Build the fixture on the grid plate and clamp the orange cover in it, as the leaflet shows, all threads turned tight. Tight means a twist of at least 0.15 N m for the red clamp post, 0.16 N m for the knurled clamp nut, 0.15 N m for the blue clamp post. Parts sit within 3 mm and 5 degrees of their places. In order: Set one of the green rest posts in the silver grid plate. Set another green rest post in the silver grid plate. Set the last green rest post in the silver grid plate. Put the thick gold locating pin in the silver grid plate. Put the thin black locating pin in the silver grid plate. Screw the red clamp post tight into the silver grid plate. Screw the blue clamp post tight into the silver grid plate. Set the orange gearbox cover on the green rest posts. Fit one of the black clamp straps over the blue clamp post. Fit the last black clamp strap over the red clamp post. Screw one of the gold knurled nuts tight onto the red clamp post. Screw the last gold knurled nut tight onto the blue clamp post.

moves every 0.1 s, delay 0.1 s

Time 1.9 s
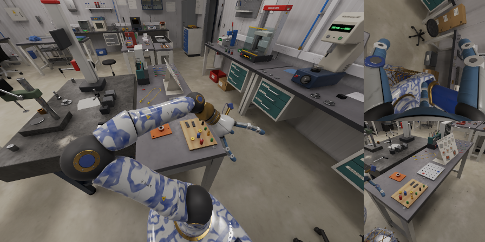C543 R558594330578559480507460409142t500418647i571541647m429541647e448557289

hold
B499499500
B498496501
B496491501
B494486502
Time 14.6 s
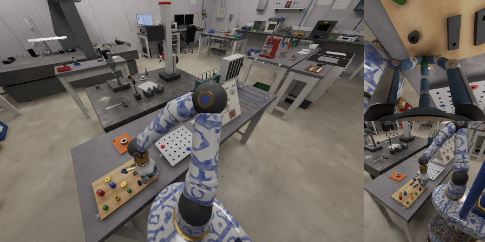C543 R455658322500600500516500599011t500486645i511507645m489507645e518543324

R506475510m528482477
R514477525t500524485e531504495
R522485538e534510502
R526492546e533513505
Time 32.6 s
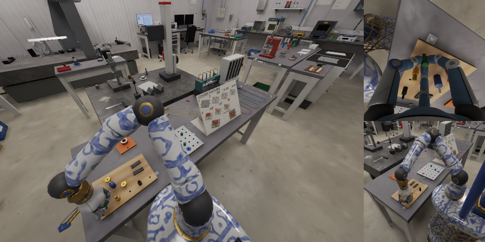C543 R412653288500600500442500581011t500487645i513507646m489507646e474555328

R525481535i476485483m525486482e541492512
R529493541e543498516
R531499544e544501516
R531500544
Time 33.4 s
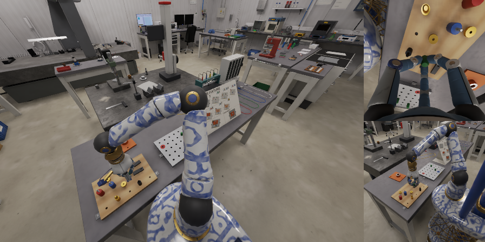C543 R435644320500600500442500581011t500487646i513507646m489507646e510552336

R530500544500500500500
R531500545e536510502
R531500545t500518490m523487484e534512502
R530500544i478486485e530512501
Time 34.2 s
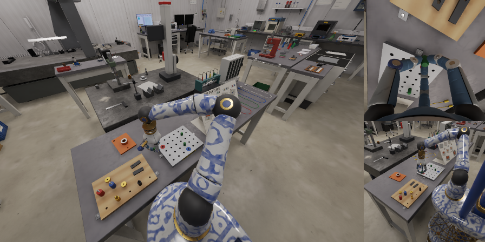C543 R462644357499600499442500581011t500487646i513507646m489507646e539562338

R528507542e515513503
R525514537e512514505
R515521524e507514507
R507523511
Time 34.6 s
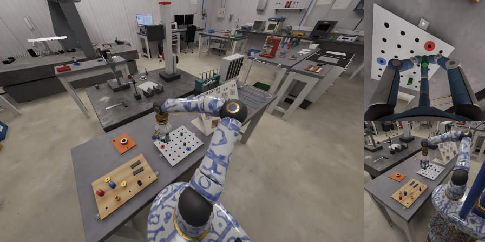C543 R474647374500600499442501581011t500487646i513507646m489507646e546568339

R501516503
R500506500501499500500
hold
hold
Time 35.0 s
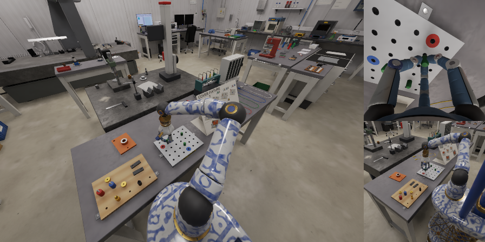C543 R476654377500600499442501581011t500487646i513507646m489507646e547571341

hold
hold
R500501500
R500502501501501500500
R500505501
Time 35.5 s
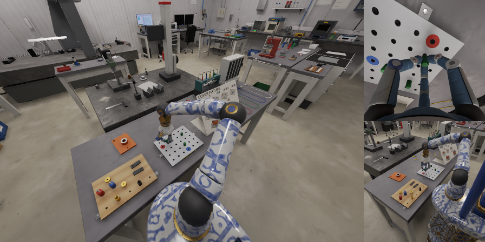C543 R476654377500600500441500581011t500487646i513507646m489507646e547571341

R500508500
R500509500
R499509500
hold
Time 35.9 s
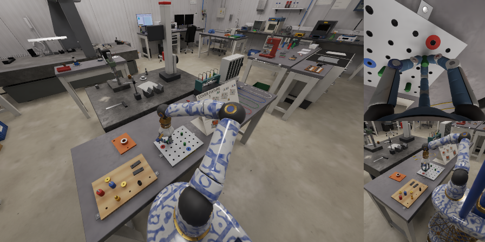C543 R476657377500600501442500581011t500487646i513507646m489507646e547571342

R500502500
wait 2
Rt500509495i488492493m512494493
Rt500499500i499500500m501500500
Ri501500500m499500500
Rt500499500i501501500m499501500
Rt500499500i501501500m499501500
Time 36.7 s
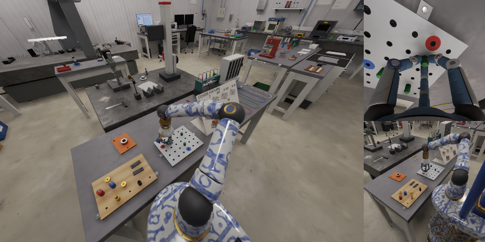C543 R476658377500600501442499581015t500485646i514508646m487507646e546572342

Rt500498500i502501500m498501500
Rt500491500i508505500m491505500
Rt500488500i510506500m490506500
Ri507504500
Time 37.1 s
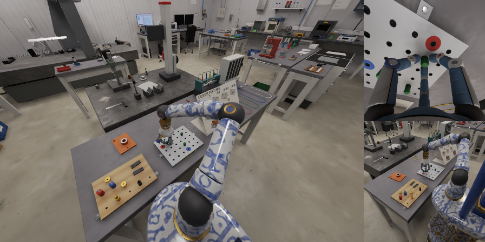C543 R476658377500600501442499581025t500479646i519510646m483510646e546572342

Rt500495500
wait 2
R500499500
hold
R500494500
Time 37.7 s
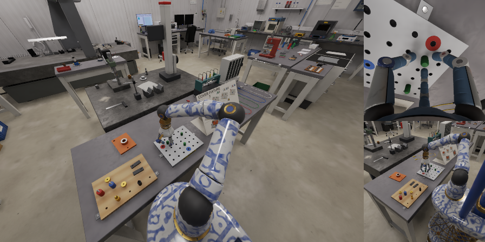C543 R476658377500600501442499581039t500472646i524513646m476514647e546572342

R500485500e501496497
R496477493e500492494
R489473483
R482477472
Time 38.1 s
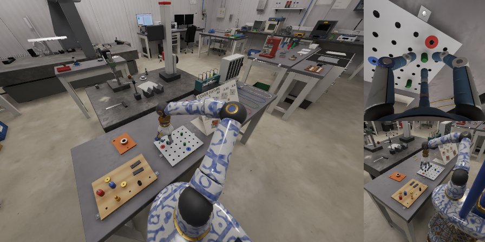C543 R475651375500600501442499581039t500472646i524513646m476514647e547570341

R475487462e486485496
R472496457e483488500
R471499455499500500500e480488501
R472499455e477488500
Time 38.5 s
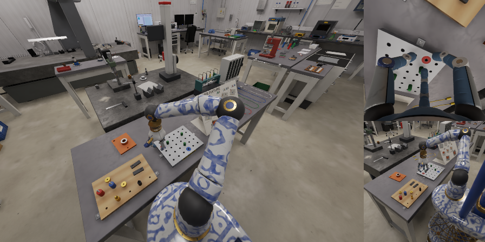C543 R464646360500600501442499581039t500472646i524513646m476514647e542563338

R471499455e475489500
R472499456499500500500e472490501
R471499455e470490501
R471499456
